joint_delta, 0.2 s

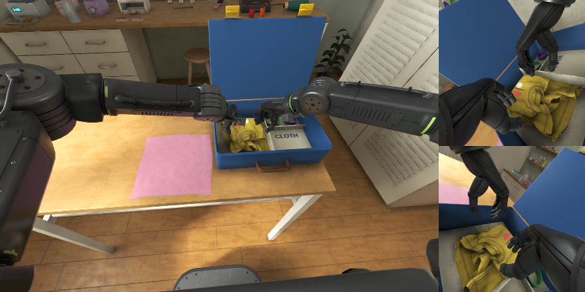R joints 93 58 -106 105 81 -37 24, 545 -184 106, -3 16 -99, 87 49 5, 30, tips 12 18 104, 18 61 106, 3 61 105, -11 61 102, -23 63 92. L joints 96 15 -108 96 56 -50 76, 543 -77 109, 1 -12 -99, -91 41 -5, 29, tips 12 -19 104, 18 -61 106, 3 -60 105, -10 -61 102, -23 -62 92. Torso joints 677. Base. Camera 129 -7 541, 62 -5 -79, -8 -100 0

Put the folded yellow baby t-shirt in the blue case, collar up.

R491495495505437507558499t500500500i500500500m500500500r500500500l500499500 L486490501499465489540501t500500500i500500500m500500500r500500500l500501500 B500500500
